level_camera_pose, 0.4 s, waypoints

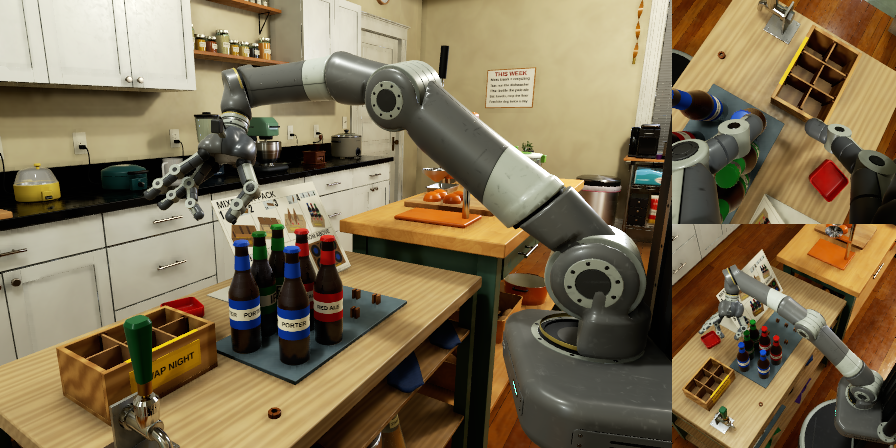R -236 182 890, -13 86 -50, -99 -7 14, 43, tips 0 -34 175, 30 124 157, 0 32 178, -30 124 157. Base. Camera 475, 0 23 97, 100 1 0
R441545473487586450401493514043t500500500i500500500m500500500r500500500 B500500500

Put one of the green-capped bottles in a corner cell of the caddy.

R453546481463574444414495551043i500500501r500500501
